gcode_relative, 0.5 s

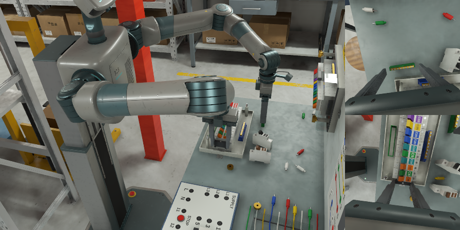R 488 2 58, -1 0 -100, 100 -9 -1, 51. L 652 245 49, 0 0 -100, -4 -100 0, 115. Base. Camera 624 -988 977, -25 76 -61, 97 24 -9

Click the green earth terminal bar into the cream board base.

T1 G91 G1 X1.5 Y2.3 Z-25.6 A-0.2 B-0.3 C0.0 S38.0
T2 G91 G1 X0.4 Y0.6 Z-20.2
